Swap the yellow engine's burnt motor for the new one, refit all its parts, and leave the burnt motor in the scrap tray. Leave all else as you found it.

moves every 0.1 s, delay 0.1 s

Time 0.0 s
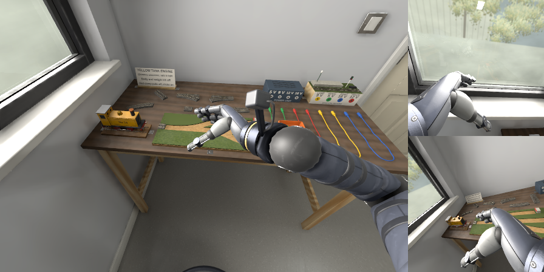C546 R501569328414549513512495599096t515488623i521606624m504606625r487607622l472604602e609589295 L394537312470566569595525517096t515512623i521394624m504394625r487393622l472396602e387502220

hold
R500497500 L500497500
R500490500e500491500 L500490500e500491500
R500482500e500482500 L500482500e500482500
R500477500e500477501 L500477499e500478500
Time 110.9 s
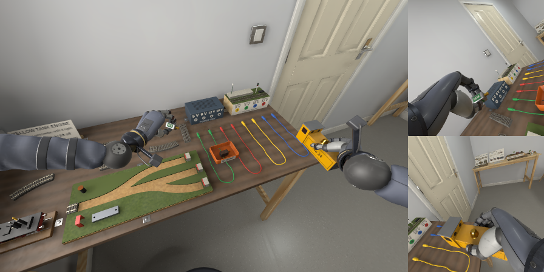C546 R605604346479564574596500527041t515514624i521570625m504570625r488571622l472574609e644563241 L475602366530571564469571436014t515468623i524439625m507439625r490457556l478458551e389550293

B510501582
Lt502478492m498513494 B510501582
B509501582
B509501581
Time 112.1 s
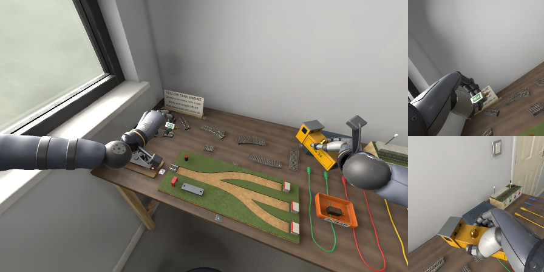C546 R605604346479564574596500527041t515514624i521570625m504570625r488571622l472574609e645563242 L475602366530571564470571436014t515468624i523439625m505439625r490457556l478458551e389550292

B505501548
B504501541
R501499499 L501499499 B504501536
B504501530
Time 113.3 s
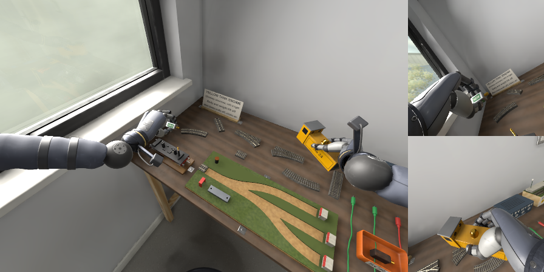C546 R605604346479564574596500527041t515514624i521570625m504570625r488571622l472574609e644562245 L475602366530571564469571436014t515469624i523439625m505439625r490457556l478458551e387550291

hold
hold
L498502501495501503500 B500500500
L496506502489502506500e501486500
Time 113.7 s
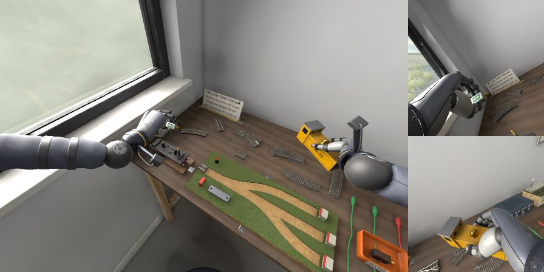C546 R605603346479564574596500527041t515514624i521570625m504570625r488571622l472574609e644562245 L475603366530572563469570435014t514469624i523439625m505439625r490457556l478458551e387550291

L495510503484503509500e504482502
L494512503481504512500e508474505
L494512504479505512500e515464509
L495512504479505512500e526457514
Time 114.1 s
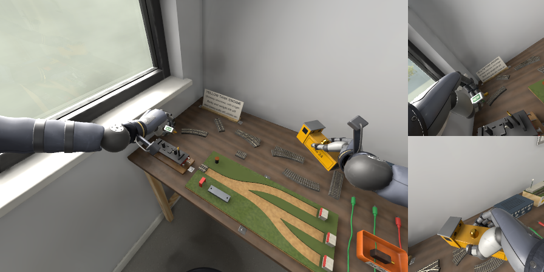C546 R605603346479564574596500527041t515514624i521570625m504570625r488571622l472574609e644562245 L473608367521589541456546423014t514469624i523439625m505439625r490457556l478458551e389542292

L496509503483503510500e529461514
L496506502487502507500e528466511
L496506501489501506500e529470510
L495506502490501506500e526478509
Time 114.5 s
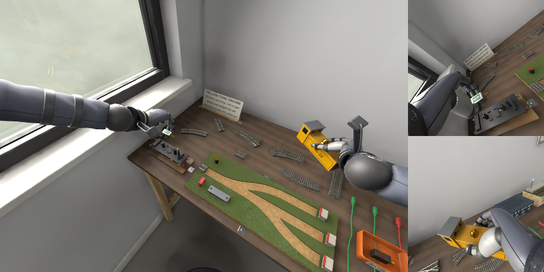C546 R605603346479564574596500527041t515514624i521570625m504570625r488571622l472574609e644562245 L470613367510598517448520417014t514469624i523439625m505439625r490457556l478458551e400525297

L495510503490502506500e519491509
L495516503490502506500e514502510
L496521501492502505500e509510510
L498522500495501502500e501517508
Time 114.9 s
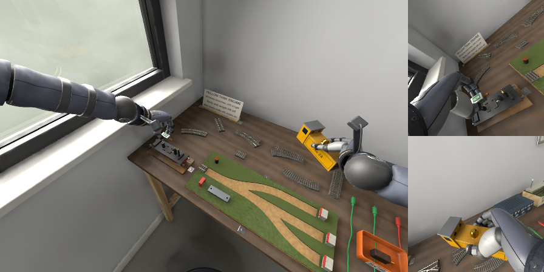C546 R605604346479564574596500527041t515514624i521570625m504570625r488571622l472574609e644562245 L468618368501600503445503417014t514469624i523439625m505439625r490457556l478458551e409521302

L499518500e495519505
L499509499
hold
hold
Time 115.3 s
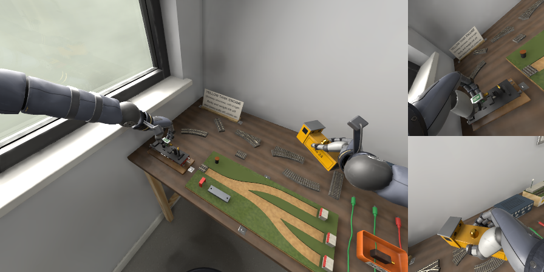C546 R605603346479564574596500527041t515514624i521570625m504570625r488571622l472574609e644562245 L468625368500600500444500417014t514469624i523439625m505439625r490457556l478458551e409527304

hold
L499500500
L499500500
L500501500t501473490i499514495m501514493
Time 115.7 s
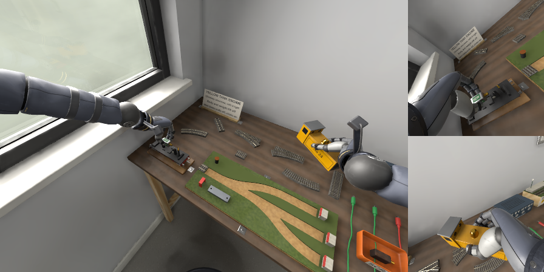C546 R605604346479564574596500527041t515514624i521570625m504570625r488571622l472574609e644562245 L467624368500600500444500417014t514469624i523439625m505439625r490457556l478458551e409527304

L500503499500501500500
L501504499500502500500t501472489i498514495e497508501
L501505500500502500500t503472489e495509500
L500505500e497508501
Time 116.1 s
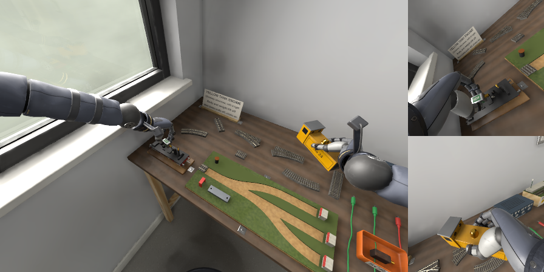C546 R605604346479564574596500527041t515514624i521570625m504570625r488571622l472574609e644562245 L468626368500600500443500418014t512469624i524441624m508439625r490457556l478458551e408529304

L499506500e498507501
L499505501499500502500e501505502
L500505502495500504500t505471489m498515493e506505505
L501505503491500506500e508508507
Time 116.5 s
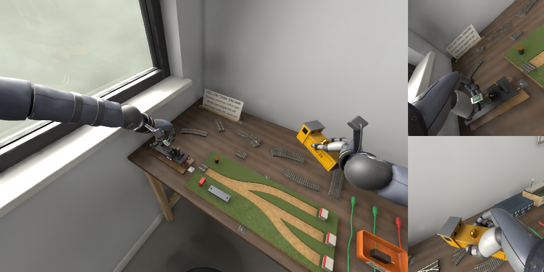C546 R605603346479564574596500527041t515514624i521570625m504570625r488571622l472574609e644562246 L467628368498600498442497418014t513469624i523441625m508439625r490457556l478458551e408532305

L501506504490500507500e508513508
L500506504490500507500e507515507
L500505502493500505500e506513506
L499505500497500502500e502509503
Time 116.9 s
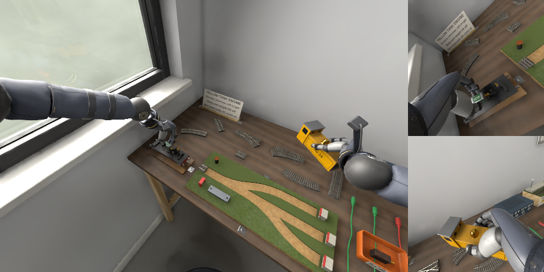C546 R605604346479564574596500527041t515514624i521570625m504570625r488571622l472574609e644562245 L468631369488598483443479420014t514469624i523440625m508439625r490457556l478458551e411537308

L499503500e499507501
L500501501500500500500e496508499
L500501502e498507500
L501501503e499508501
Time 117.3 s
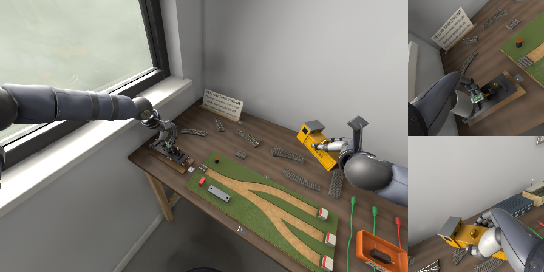C546 R605603346479564574596500527041t515514624i521570625m504570625r488571622l472574609e644562246 L468632369487597481444477421014t514469624i523440625m508440625r490457556l478458551e411541309

L500501502503500498500t504471488e492509497
L498501500508500495500e482510491
L497501497511500492500e475511486
L496502496513500491500
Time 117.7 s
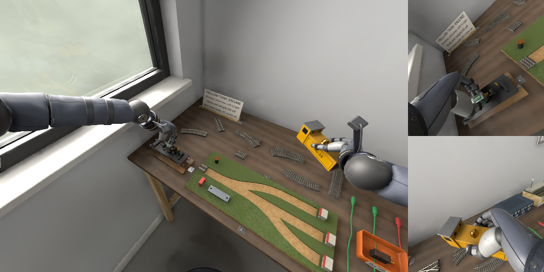C546 R605604346479564574596500527041t515514624i521570625m504570625r488571622l472574609e644562246 L467632369492599489443486419014t516469624i523440625m508440625r490457556l478458551e407544307

L497504496510500493500
L499506497
L500507499501500499500
L499509499t502471488i498513495
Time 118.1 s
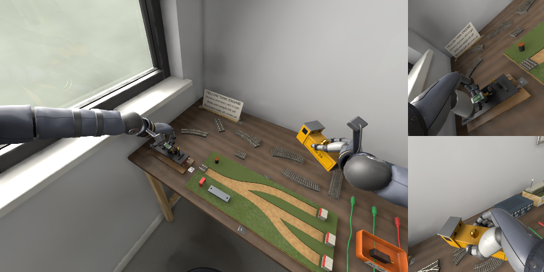C546 R605604346479564574596500527041t515514624i521570625m504570625r488571622l472574609e644563246 L467633369500600500442500418014t516469624i523440625m508440625r490457556l478458551e400547303

L499511499
L499511500
L499513499
L499515499
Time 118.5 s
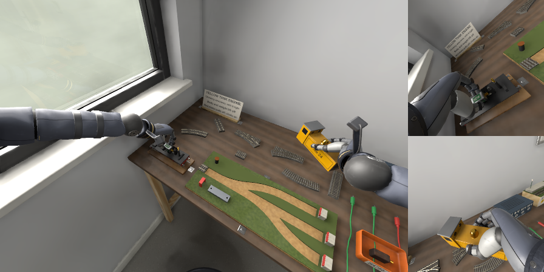C546 R605604346479564574596500527041t515514624i521570625m504570625r488571622l472574609e644563246 L467634369500600501442501418014t516469624i523440625m507440624r490457556l478458551e400549303

Li498513495m498512494
L499512499
L499509499
L499506499
L499504499
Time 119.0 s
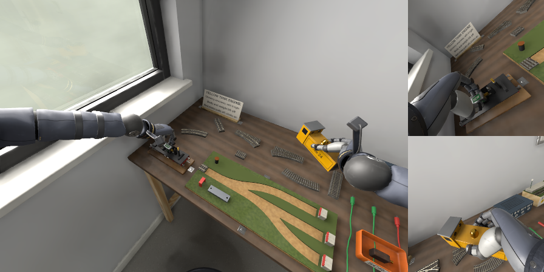C546 R605604346479564574596500527041t515514624i521570625m504570625r488571622l472574609e644563246 L467635369500600501442501418014t515470624i523441624m506441623r490457556l478458551e400549303

L499502499
L499501498
hold
L500501499
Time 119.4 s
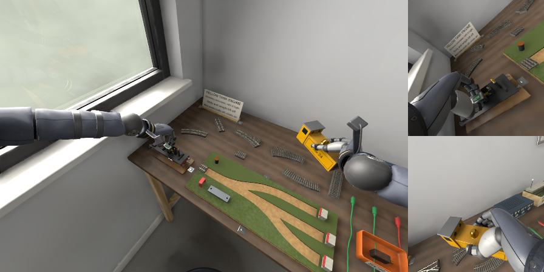C546 R605604346479564574596500527041t515514624i521570625m504570625r488571622l472574609e644562245 L467634368500600501442500418014t515469624i523440625m506440624r490457556l478458551e399548302

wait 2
Lt501484496i499507498m500507498
Lt500501500i500501500m500501500
Lt500502500i500499500m500499500
Lt500502500i500497500m500497500
Lt500503500i500496500m500496500
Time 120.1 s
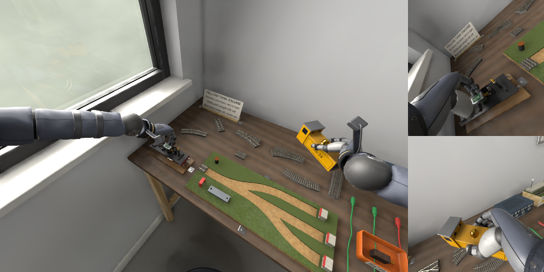C546 R605604346479564574596500527041t515514624i521570625m504570625r488571622l472574609e644562245 L467634368500600500442500418018t515472624i524439625m507439624r490457556l478458551e399548302

L499499499t500507500i500492500m500492500r500501502l500501501
L499492500t500509500i500489500m500489500r500500504l501503503
L500484501500499500500m500491501r500501504l500501504
L500479500r500502506l500501503
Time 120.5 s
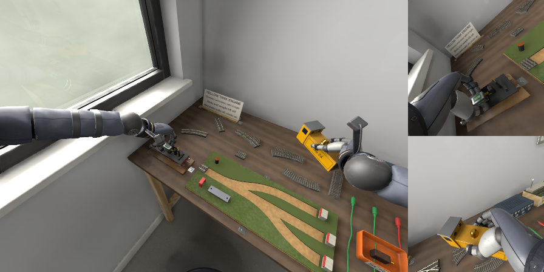C546 R605604346479564574596500527041t515514624i521570625m504570625r488571622l472574609e644562245 L467632368500600500443500418035t515479624i524429625m507429624r490458559l478460553e399548302

L499477500500499500500t500501500r500502505l500501506
L499479500r500501504
L499484500
L500492500r500500502
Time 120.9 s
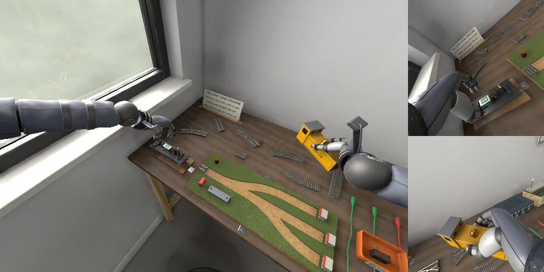C546 R605604346479564574596500527041t515514624i521570625m504570625r488571622l472574609e644562246 L467623368500600500444500417040t515481624i524426625m507426625r490460564l478461559e397543300

L500497500500499500500
hold
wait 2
Lt500503501i499495502m499504498
Lt500513501i497485502m498517487
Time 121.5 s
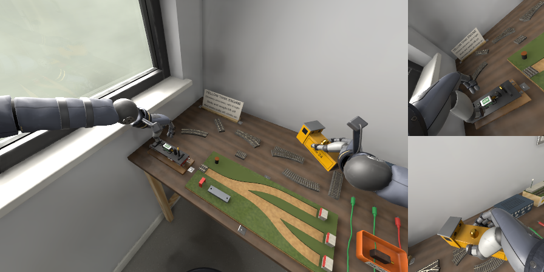C546 R605604346479564574596500527041t515514624i521570625m504570625r488571622l472574609e644562246 L467622368500600500444500417040t515481624i524426625m507426625r490460566l478461559e397542300

Lt500523500i495475500m499527469
Lt500527498i494475497m500523460
Li494483496m501513467
Lm501502482
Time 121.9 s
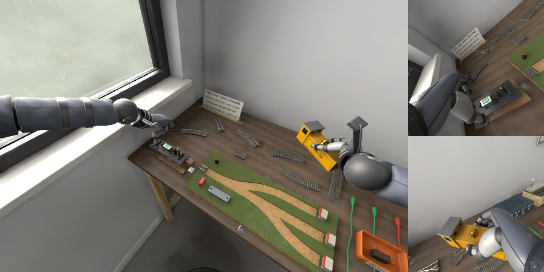C546 R605604346479564574596500527041t515514624i521570625m504570625r488571622l472574609e644562245 L467622368500600500444500417065t515506625i518399625m505454589r490460566l478461559e397543300

Lt500503499i498498499m501502493
Lm500501495
Lm500501496
hold
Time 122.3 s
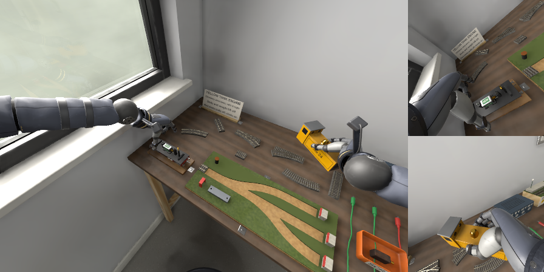C546 R605604346479564574596500527041t515514624i521570625m504570625r488571622l472574609e644562245 L467622368500600500444500417071t515512623i515394623m506457576r490460566l478461559e397543300

hold
L509492493t500489502i500512502
L519485485t500483502i500518502e504488501
Rt500522496m500492497r500497500l500499500 L528487475t500485501i500516501
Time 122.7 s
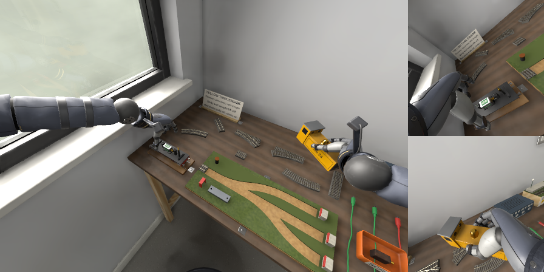C546 R605604346479564574596500527041t515514624i521570625m504570625r488571622l472574609e644562245 L470619366500600500444500417063t515507624i515401625m506456574r490460566l478461559e397542299

L534494466t500490500i500512500
L537499463t500491500i500512500
L537502463t500487500i500511500
L537506463t500496500i500503500e519505514
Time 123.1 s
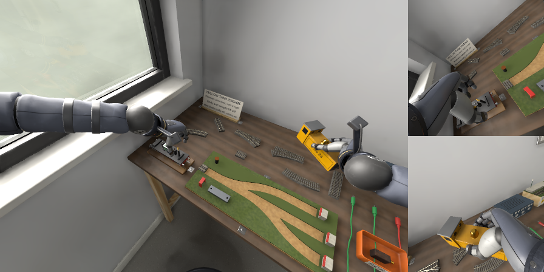C546 R605604346479564574596500527041t515514624i521570625m504570625r487570622l472574609e644562246 L484617352500600501444500417039t515491625i515419625m506456574r490460566l478461559e400539302

L536510464t501487498i501511498m500500498r500500498l501499499
L535516466t500498500i500502500m501500500r500501500l501500500
L531521470t500497500m500500501r500500501
L519523480t500495500i500505500m500500501r500500501
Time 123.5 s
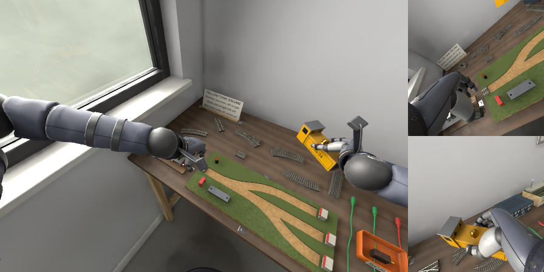C546 R605604346479564574596500527041t515514624i521570625m504570625r487570622l472574609e644562246 L500623336500600500444500417025t515482624i516427625m507456574r490460565l479461559e409544309

L509522491t500499500i500499500e510516506
L502514497
L500504499
hold
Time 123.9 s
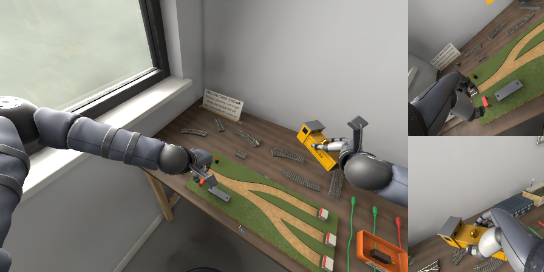C546 R605604346479564574596500527041t515514624i521570625m504570625r487570622l472574609e644562245 L504630332500600500444500417025t515481624i515426625m506456574r490460566l479461559e415551312

hold
Rr500496499l500499500
hold
L499500500
hold
L500501500
L500509500
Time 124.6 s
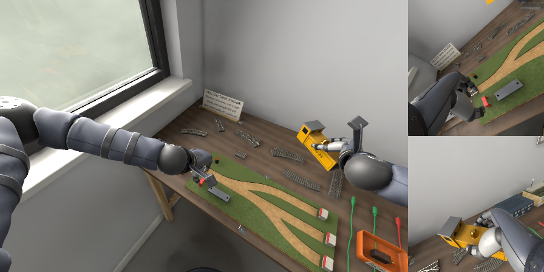C546 R605603346479564574596500527041t515514624i521570625m504570625r487570622l472573609e644562245 L504630332500600500444500417025t515481624i515425625m506456574r490460566l479461559e415551312

L499517500500501500500
L499518500
L499517501t500496500i500503500
L500515500t500495500i500504500
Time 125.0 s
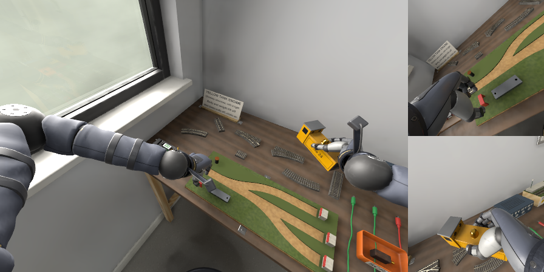C546 R605603346479564574596500527041t515514624i521570625m504570625r487570622l472573609e644562245 L504637332500600500444500417025t515481624i515425625m506456574r490460566l479461559e415556312

L500513499e503506501
Lt500496500i500504500e502501501
L500502500t500496500i500504500
Lt500496500
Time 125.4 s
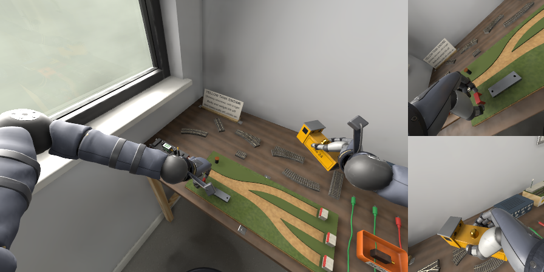C546 R605603346479564574596500527041t515514624i521570625m504570625r487570622l472573609e644562245 L504641332500600500444500417018t515476624i516430625m506457574r490460566l479461559e416558312

Lt500496500i499504500
Lt500495500i499504500
Lt500498500i500502500
Lt501490497i502510497m500500499r500500499l500500499
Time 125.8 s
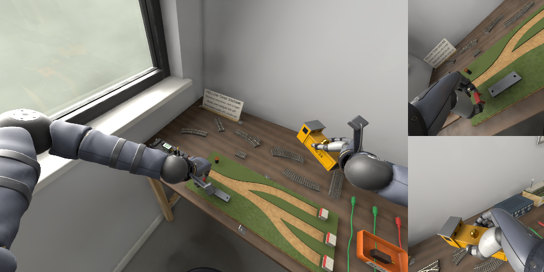C546 R605603346479564574596500527041t515514624i521570625m504570625r487570622l472573609e644562245 L504641333500600500444500417013t515472625i515432626m506457574r490460566l479461559e416559312

Lt502479493i504520493m500500497r500500497l500500498
Lt503471488i505528489l501500497
Lt503472489m500500497r500500497
Lm500500497r500500497l501499497
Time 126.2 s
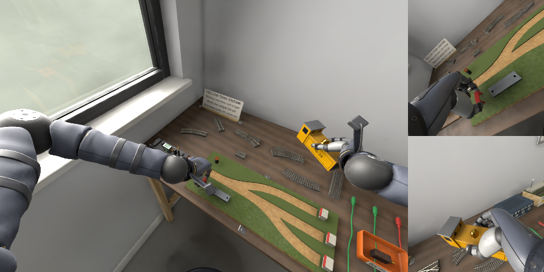C546 R605603346479564574596500527041t515514624i521570625m504570625r487570622l472573609e644562245 L504641332500600500444500417009t513469624i525435625m506456571r490460563l479461557e416559312

Lt508475490i491526488m500500497r500500497
Lt513476491i489526488m500500497r500500497l500500498
Lt516477491i488526487m500500497r500500497l500500498
Lt518477491i489527487m500500497l500500498
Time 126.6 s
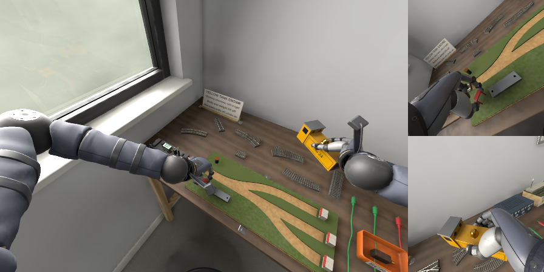C546 R605603346479564574596500527041t515514624i521570625m504570625r487570622l472573609e644562245 L504641332500600500444500417005t507466622i528436625m506456568r490460560l479460554e416559312

Lt518474489i497528488m500500497r500499498l500499498
Lt510471488i501525490m500500497
Lt501470488i504523491m500499498r499499498l500499499
Lt495472489m500499498r499499499l500499499
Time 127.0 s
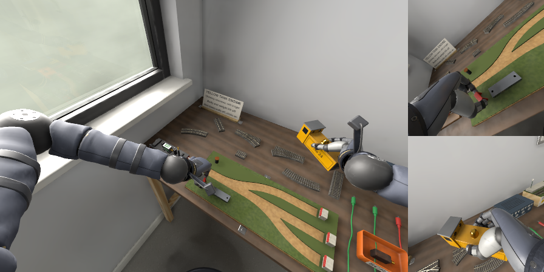C546 R605603346479564574596500527041t515514624i521570625m504570625r487570622l472573609e644562245 L504641333500600500444500417009t527470623i515436625m506456564r491459558l479460552e416559312

Lt493473490m500499499
Lt493474490i505525490r500498499l500499499
L500497500
L499486500
